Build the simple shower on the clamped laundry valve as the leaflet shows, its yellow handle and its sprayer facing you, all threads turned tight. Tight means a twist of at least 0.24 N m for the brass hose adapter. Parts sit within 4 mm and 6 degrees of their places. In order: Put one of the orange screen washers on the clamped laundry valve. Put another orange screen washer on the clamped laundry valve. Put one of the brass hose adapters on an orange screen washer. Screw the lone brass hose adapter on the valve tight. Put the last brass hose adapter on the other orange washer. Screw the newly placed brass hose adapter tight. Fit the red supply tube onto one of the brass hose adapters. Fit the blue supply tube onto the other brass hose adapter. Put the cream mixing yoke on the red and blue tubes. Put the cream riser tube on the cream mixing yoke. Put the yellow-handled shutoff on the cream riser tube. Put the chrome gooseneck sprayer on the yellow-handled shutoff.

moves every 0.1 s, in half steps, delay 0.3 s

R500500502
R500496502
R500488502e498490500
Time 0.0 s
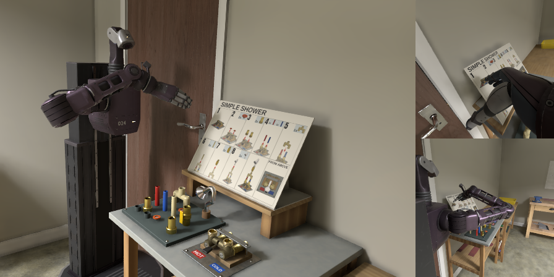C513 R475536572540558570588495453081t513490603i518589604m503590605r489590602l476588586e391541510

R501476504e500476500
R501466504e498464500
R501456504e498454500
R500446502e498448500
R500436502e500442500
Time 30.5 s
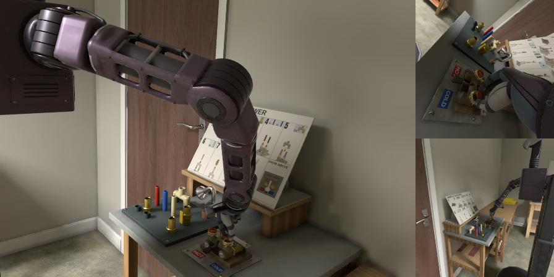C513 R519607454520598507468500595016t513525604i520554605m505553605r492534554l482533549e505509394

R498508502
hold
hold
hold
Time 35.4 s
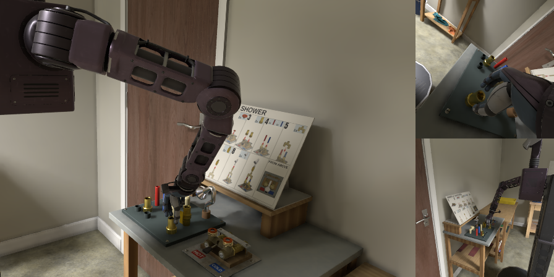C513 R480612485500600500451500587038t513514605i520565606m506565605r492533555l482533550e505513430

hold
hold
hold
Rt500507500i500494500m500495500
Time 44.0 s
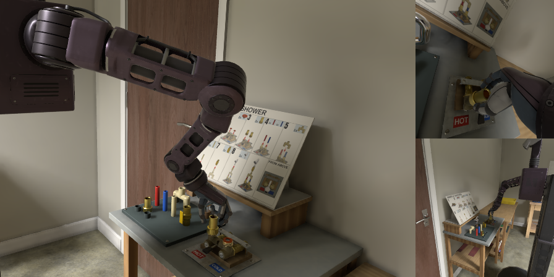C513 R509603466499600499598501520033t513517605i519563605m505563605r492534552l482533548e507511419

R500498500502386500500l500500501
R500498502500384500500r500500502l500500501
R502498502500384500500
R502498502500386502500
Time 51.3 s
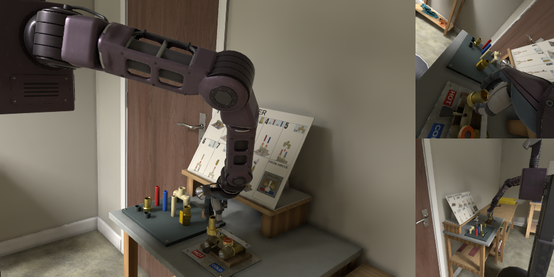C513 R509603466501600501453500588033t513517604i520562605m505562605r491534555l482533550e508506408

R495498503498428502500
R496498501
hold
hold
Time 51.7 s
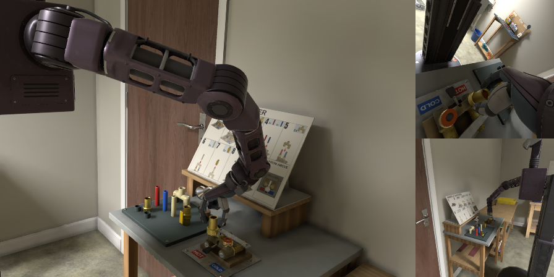C513 R509603465500600500406500533033t513517604i520562605m505562605r491534555l482533550e507512420

hold
Rt500505500i500494500m500496500
hold
Ri500494500m501496500
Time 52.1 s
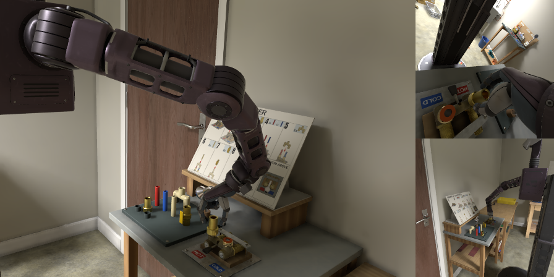C513 R509603465500600500404500527033t513517604i520562605m505562605r491534555l482533550e507513423

Rt500504500i500494500m501496500
Ri500494500m500496500
Rt500504500i500499499m500495500
Rt500499500i500500499m500495500
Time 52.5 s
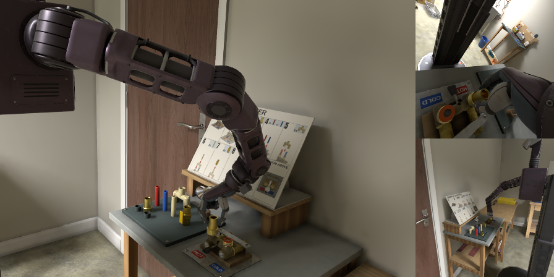C513 R509603465500600500404500527023t513521604i520556606m505558605r491534555l482533550e507512423

Rm500498500
Rt500507498i499493499m500498499
Rt501513497i499491499m499496498r500500497l501500498
R498500500500506500500t501512497i499492498
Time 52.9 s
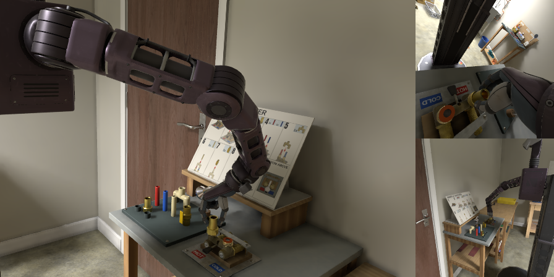C513 R509603465500600500404500527021t513521605i520555605m506554606r491534555l482533550e507512423

R498500500500540500500t501513497i499492498m500495498
R498500502500578498500i499491497r500500498l501500498
R498498500500602498500m500495498r500500498
R498498500502608500500t503515496i498491497m500494498r500500498l500500498
R498500500502608500500t504516495i498490497m499493497r500500498l500500498
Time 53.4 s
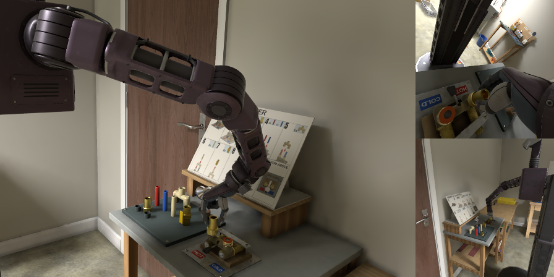C513 R509603465500600500407500536017t512523604i520553606m505553605r492534553l482533548e507512421

R498498502500608500500t505517495r500500498
R498498502500610500500r500500498l500500498
R498498502502608498500i498489496m500493497r500501498
R498498502502608498500l500501499e496508485
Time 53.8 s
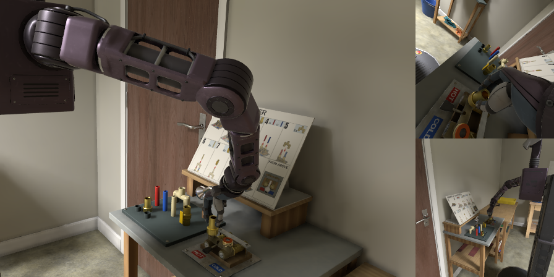C513 R509603465500600500452500588017t511524604i521553606m505553605r492534551l482533546e508508407

R498498502500608498500e486538470
R496500499498608500500e481560469
R496500499498608500500t505518494r500501499l500501499
R496500499500608498500
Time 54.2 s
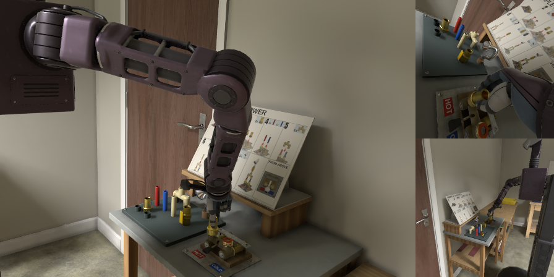C513 R509603466500600501524499597017t511523604i521552605m505553605r492534548l482533544e508506403

R496500501500606498500e490548541
R496500501500592498500
R496498501500578498500
R493500503500568500500e502502565
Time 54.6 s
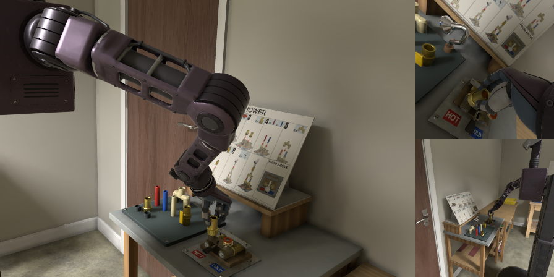C513 R509603465500600500583500556016t512524604i521553605m505553605r492535547l482535543e505517401

R493502503500576502500t505516495i496487496r499501499e516454620
R495500503498592500500e515426650
R498498502498604498500e497446635
R498496502498606498500e487470599
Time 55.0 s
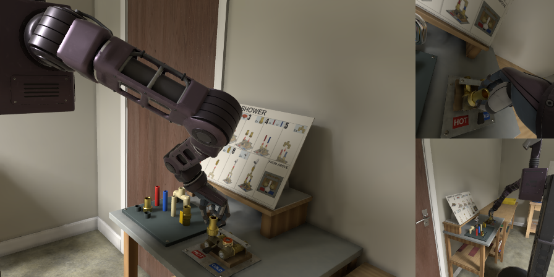C513 R509603465500600500600500503016t512525604i522554606m505554605r492535547l482535543e503522411

R498498502500580500500e487486559
R498498502500540500500t501516495m500494498
hold
hold
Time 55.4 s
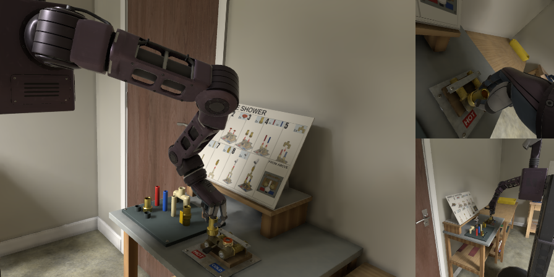C513 R509603465501600500581499442017t515524604i519554606m505553604r491536547l482535543e505512435

Rt501515496i499488496m500496499
R498498502500496500500t500507498i499494498m500498499
R498498502500482500500t500499500i500501500m500500499
R498498502500462500500t500497500i499503500m500502500
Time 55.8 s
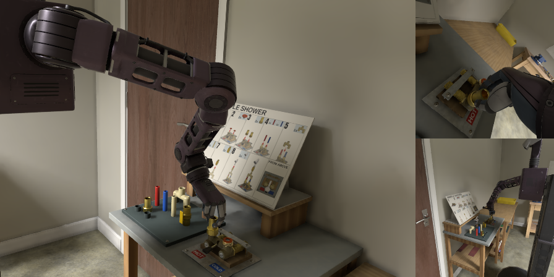C513 R509603465501600500570499428017t514524604i519554606m505552605r491536547l482535543e504511438

R498498502500430500500t500496500i499504500m500504500
R498500502500404500500t499493500i500508499m500508500r500500501l500500501e516484460
R496500499500390502500t499496500m500508500r500498505l501498505e518504424
R496500499500386502500i501504499m500505500r500499504l500499504e517516391
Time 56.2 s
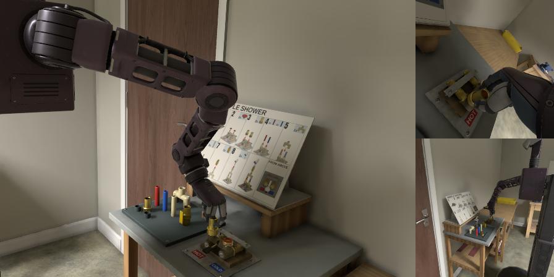C513 R509603465501600500581499441021t514522604i519556606m505554605r491536547l482535543e504511438

R498498498500386500500i501500500r500499506l501498503e510520372
R498498498500386500500m501499500r500499504l501499502e501514373
R498498500500386500500r500499504l501499502e493510377
R500500500502384500500r500500502e490500397
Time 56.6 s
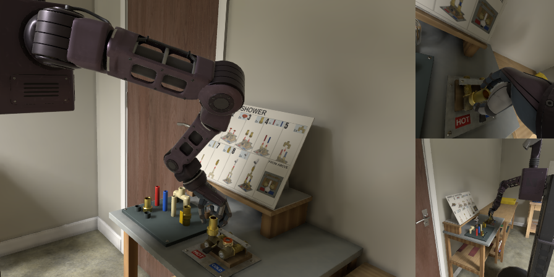C513 R509603466499600499599501511033t513517604i520563605m505562605r491535551l482533547e507510425

R502498500502384498500l500500501
R502498500502384500500l500500501
R500498502500386500500
R500500502500386502500
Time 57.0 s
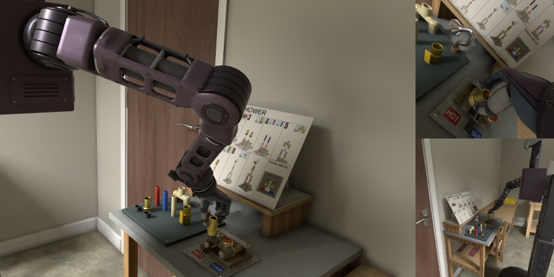C513 R509603465500600499563501578032t513517604i520562605m506561605r491534555l482532549e506512403

R500498502500386502500
R500498502500386502500e503508545
R498498502500386500500e496532536
R496500497498386500500
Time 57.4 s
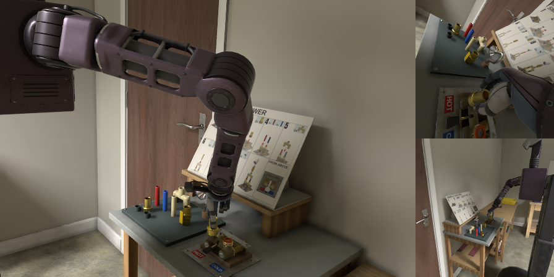C513 R509603465501600500490500599032t513517604i520562605m506561605r491534555l482532550e508506403

R498500498496386499500
R498498502498392502500
R495498503498428502500
hold
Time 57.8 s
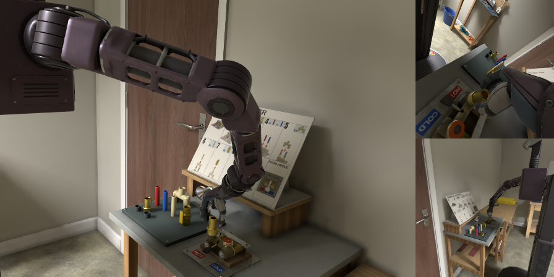C513 R509603465501600501423500564032t513517604i520562605m506561605r491534555l482532550e508510412

hold
hold
hold
Rt499505500i500495500m500496500
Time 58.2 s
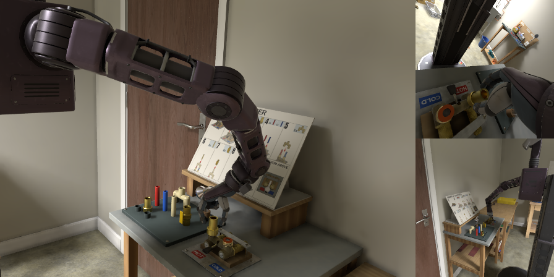C513 R509603466500600500404500527032t513517604i520562605m506561605r491534555l482532550e507513423

hold
Ri500495500m500496500
Rt500504500i500495500m500496500
Rt500504500i500495500m500496500
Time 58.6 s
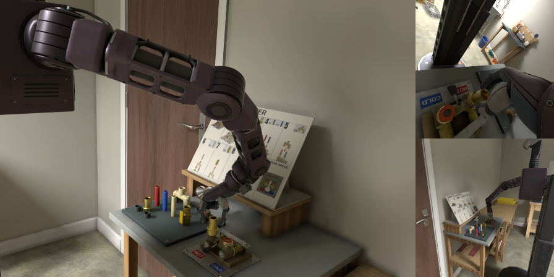C513 R509603465500600500404500527028t513519604i520560605m506559605r491534555l482532550e507513423

Rt500499500i500495500m500496500
Ri500499500m500495500
Rt500501499i499498499m499500500
Rt501509499i499495499m499498499l500501500
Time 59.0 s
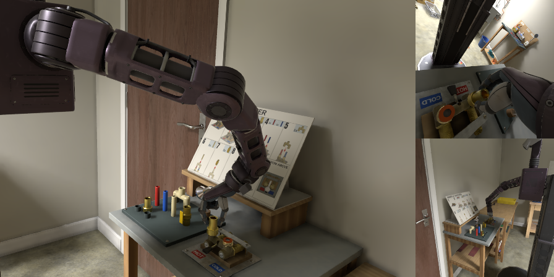C513 R509603465500600500404500528020t512522605i520555606m506555605r491534555l482532550e507513423

Rt502516497i499492498m499495498r500500497l501501498
R498500500500506500500t501514497m500494498
R498500500500540500500t501514496i498491497m500494497
R496500499500578500500r500500498l500500498
R496500499500602498500t503514496i498491497m500494498r500500498
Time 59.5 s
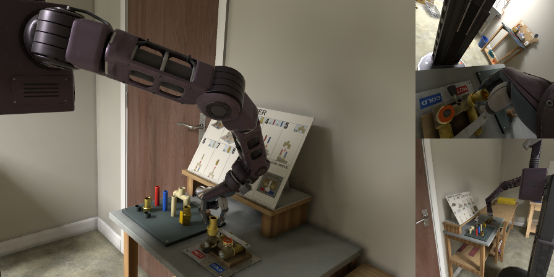C513 R509603465500600500404500528018t512523605i520553606m505553605r491534555l482533549e507513423

R498500500502608498500t504516495i498490497m500493498r500500498l500500498
R498500500502608500500t504518495r500500498l500501498
R498500500502608500500i498489497m500492497r500500498
R496500499500610500500t505518494r500501498l500501498
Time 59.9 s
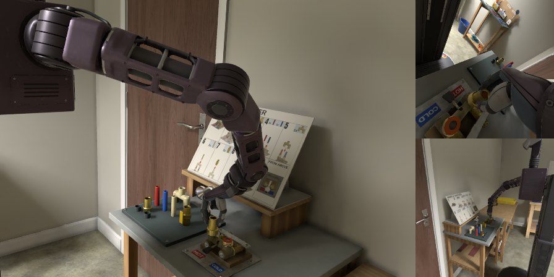C513 R509603465501600499424501565017t510523604i520553605m505553605r491534552l482533546e508511414

R496500501500608500500r500501498
R496500501502608500500e496506485
R496500501500608498500e486540470
R496500497498610500500e479562466
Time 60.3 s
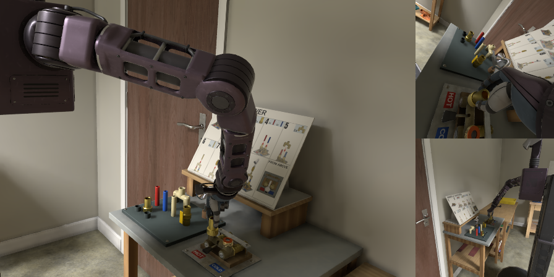C513 R509603465500600500487500599016t510523604i520552606m505552605r491534549l482534544e508506404

R494500497498608500500t506520494r500501499l500501499
R494500499500606500500e487552520
R494500501500604498500
R494500501500590498500e494534552
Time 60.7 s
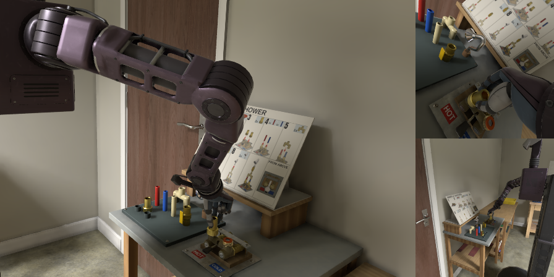C513 R509603466500600500557500582016t511523604i520552606m505552605r492535548l482534543e506511400

R494500501500576500500
R493502503500566500500t503517494i498487495e501508559
R491502505500574502500e511466609
R493500505500590500500e512438646
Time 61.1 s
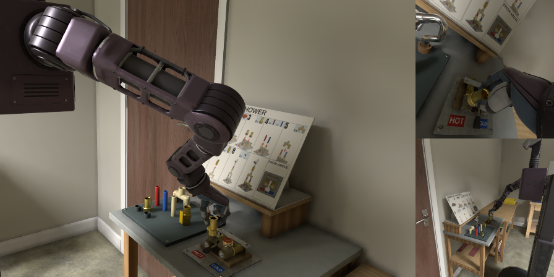C513 R509603465500600500596500527016t512524604i521554606m505553605r492536547l481535542e504520406

R497498504498602498500e499444637
R497498504498606498500e486468605
R497498504500584500500e485482569
R497498504500544502500
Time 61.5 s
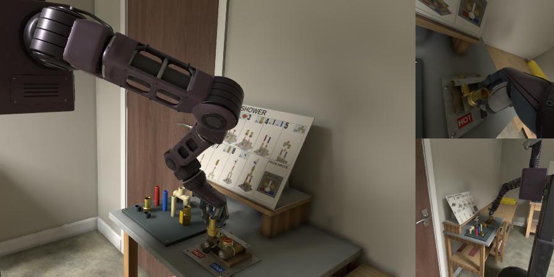C513 R509604465500600501597500475016t512525604i522554606m505553605r492536547l481535542e506516424

R497498504500514502500
R497498504500502500500t504515496i497489496m500493497
Rt504512497i497490497m500495498
hold
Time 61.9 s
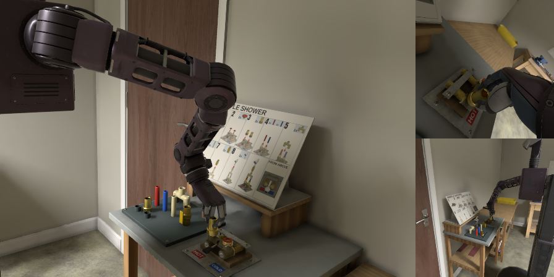C513 R509604465500600500570500429016t512524604i522553606m505552605r492536547l481535542e504511438

Rt503509498i498493498m500496498
R495500503500498500500t501503499i500498499m500499499
R496500501500494500500t500499500i501501500m500501500
R498500502500480500500t500497500i500503500m500503500
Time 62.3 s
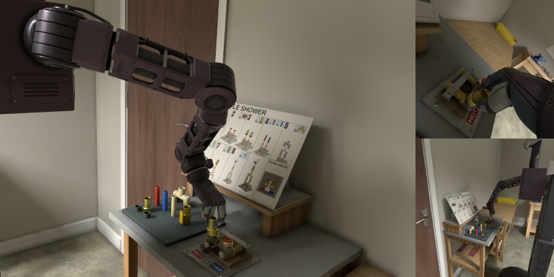C513 R509604465500600500569499428017t512524604i521553606m506553605r492536547l481535542e504511439

R498498502500460500500t500494500i500506500m500505500
R498498502500428500500t500493500i499508499m500508500r500499504l500499501e510478487
R498500500500402500500t501496500i499505499r500499503l501498504e517486458
R498500498500388502500i499502500m500503500r500499506l501497504e521502416
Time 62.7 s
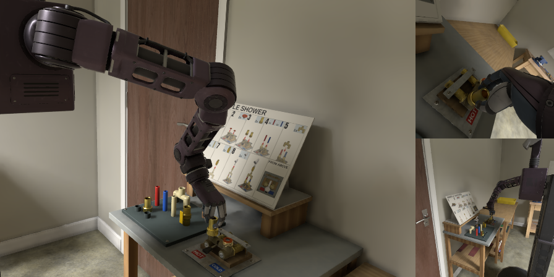C513 R509604465500600500573499432020t512522604i522555606m506555605r492536547l481535542e504511439

R496500497500386502500r500499504l501499505e518518385
R498498500500386500500r500499504e510520372
R498498500502386500500r500500502e500516370
R500498500502386500500l500500502e493510377
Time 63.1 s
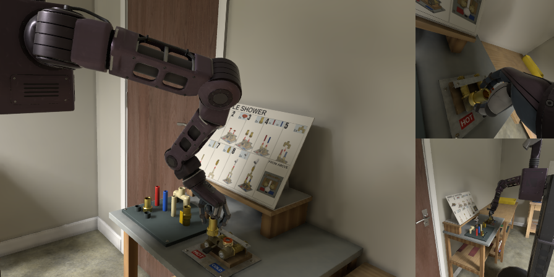C513 R509604466500600499599500484033t512517604i521562605m506562605r492535551l482533546e506509431

R500500500500386500500r500500501e488504395
R500500500500384498500
R502498500502384500500
R502498502502384500500
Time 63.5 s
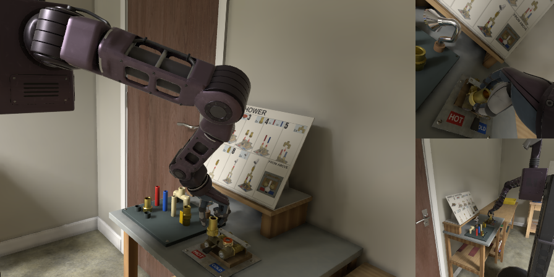C513 R509604465499600499587501549033t512517604i520562606m506562605r492534555l482533549e507512407

R502498502502384502500
R500498502500386500500
R500496502500386500500e505502549
R497498504500386500500e497528544
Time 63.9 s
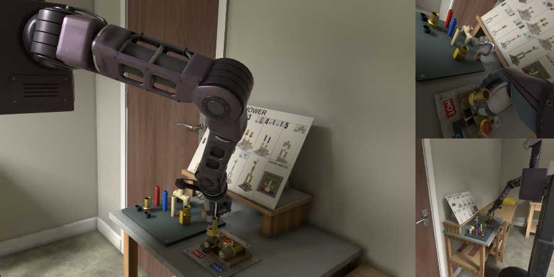C513 R509604465501600500517500599033t512517604i520562606m506562605r492534555l482533550e507508401

R496500497496386501500e491544545
R496500497496386501500
R496500497496396499500
R496498501498434500500
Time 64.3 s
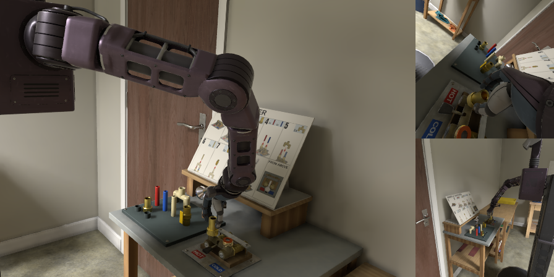C513 R509603466501600501443500582033t512517604i520562606m506562605r492534555l482533550e508508410

R496498501500472502500
hold
R496500499500500500500
hold
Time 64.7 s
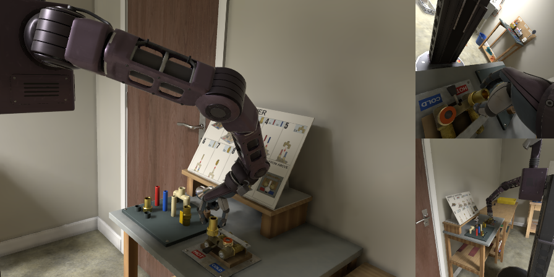C513 R509604465501600500404501529033t512517604i520562606m506562605r492534555l482533550e507513422

R498498502
hold
hold
hold
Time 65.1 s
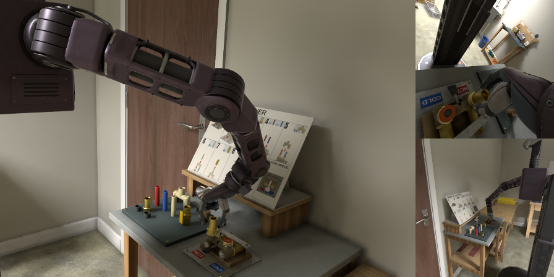C513 R509604465500600500404500527033t512517604i520562606m506562605r492534555l482533550e506514423

hold
R496498499
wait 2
Ri499498500m500499500
Rt500504500i499494500m500495500
Ri500494500
Rt500504500i500494500m500495500
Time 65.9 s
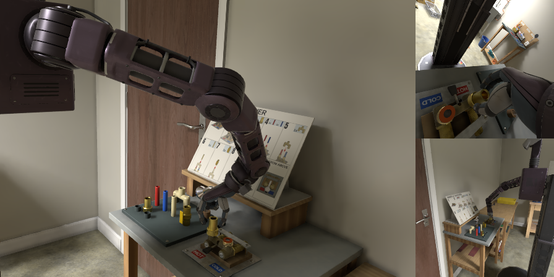C513 R509603465500600500404500527033t512517604i520562606m506562605r492534555l482533550e506513423

Rt500503500i500494500m500495500
Rt500503500i500494500m500495500
Rt500503500i500498500m500495500
Rt500499500
